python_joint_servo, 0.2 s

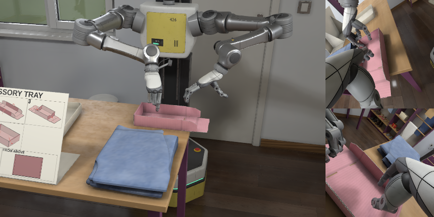R joints 84 34 -91 112 46 -69 91, 611 59 73, -5 0 -100, 95 30 -4, 19, tips 15 26 134, 16 75 135, 7 47 80, -10 43 71. L joints 66 83 -73 126 96 -46 -17, 534 270 86, -2 10 -100, -32 94 10, 104, tips 6 39 115, 25 -142 112, 6 -142 113, -11 -143 108. Torso joints 653. Base. Camera 2023 365 716, -89 -18 -41, -20 98 1
right.servo_j([1.475, 0.595, -1.582, 1.957, 0.804, -1.198, 1.588])
right.gripper.move(0.019)
right.move_thumb(0.015, 0.026, 0.134)
right.move_index(0.016, 0.075, 0.135)
right.move_middle(0.007, 0.047, 0.080)
right.move_ring(-0.010, 0.043, 0.071)
left.servo_j([1.152, 1.445, -1.279, 2.203, 1.677, -0.803, -0.304])
left.gripper.move(0.104)
left.move_thumb(0.006, 0.039, 0.115)
left.move_index(0.025, -0.142, 0.112)
left.move_middle(0.006, -0.142, 0.113)
left.move_ring(-0.011, -0.143, 0.108)
torso.move(0.653)
base.move(0.000, 0.000, 0.000)

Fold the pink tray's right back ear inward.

right.servo_j([1.461, 0.520, -1.576, 1.924, 0.804, -1.377, 1.806])
right.gripper.move(0.018)
right.move_thumb(0.014, 0.026, 0.134)
right.move_index(0.016, 0.075, 0.134)
left.servo_j([1.139, 1.425, -1.237, 2.117, 1.911, -0.931, -0.720])
left.move_ring(-0.011, -0.142, 0.108)
torso.move(0.661)
